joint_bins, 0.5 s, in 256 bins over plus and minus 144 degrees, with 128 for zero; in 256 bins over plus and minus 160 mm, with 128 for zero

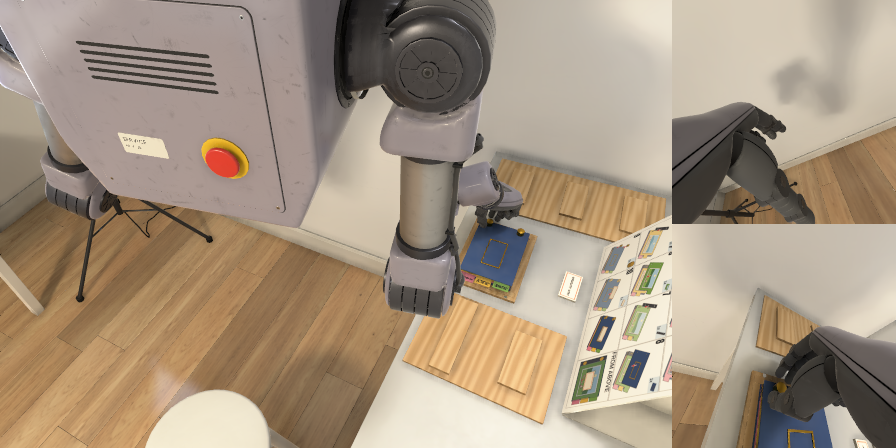R joints -6 2 83 -26 -45 44, 438 -336 781, 3 -3 -100, 86 -51 4, 20, tips 18 31 124, 22 66 125, 5 65 125, -11 40 66, -27 37 59. L joints 0 21 100 19 -62 4, 487 386 893, 0 0 -100, -100 0 0, 96, tips 15 12 123, 26 -105 124, 5 -106 125, -16 -106 122, -40 -102 103. Torso joints 644. Base. Camera -405 -270 1619, 65 23 -73, 28 -96 -5

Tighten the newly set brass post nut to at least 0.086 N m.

127 137 133 166 129 82 38 127 131 128 128 124 128 128 125 129 128 128 128 128 128 128 128 128 128 128 128 128 255 128 128 128 128 128 128 128 128 128 128 128 128 128 128 128 128 128 128 128
